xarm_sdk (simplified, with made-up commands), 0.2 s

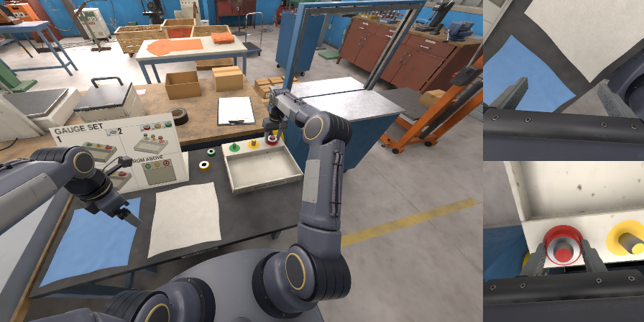R 628 -320 865, 0 0 -100, 0 100 0, 53. L 331 275 955, 0 0 -100, -76 -65 0, 110. Base. Camera 48 -18 1426, 63 -15 -76, -23 -97 0
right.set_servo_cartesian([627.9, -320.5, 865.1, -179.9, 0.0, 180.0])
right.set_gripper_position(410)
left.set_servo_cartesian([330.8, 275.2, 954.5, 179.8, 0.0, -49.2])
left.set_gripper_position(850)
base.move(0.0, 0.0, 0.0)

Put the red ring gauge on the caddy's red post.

right.set_servo_cartesian([627.8, -320.2, 863.4, -179.9, 0.0, 180.0])
right.set_gripper_position(527)
left.set_servo_cartesian([331.1, 275.1, 954.5, 179.8, 0.0, -49.2])
base.move(0.0, -0.1, 0.0)
